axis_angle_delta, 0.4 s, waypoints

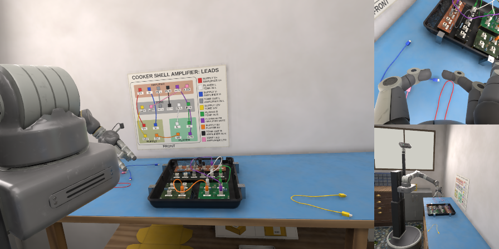R 551 308 106, 42 -50 -76, -69 -71 9, 22, tips 0 -24 158, 30 125 157, 0 22 160, -30 124 158. Base. Camera -128 -424 437, 85 50 -19, 49 -87 -8

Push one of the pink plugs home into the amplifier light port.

position: 0.1 8.6 -4.9; rotation: -0.18 0.02 0.98 10.4; gripper: 2.2; thumb: 0.0 0.0 0.0; index: 0.0 0.0 0.0; middle: 0.0 0.1 0.0; ring: 0.0 0.1 -0.1
base: 0.0 0.0 0.0
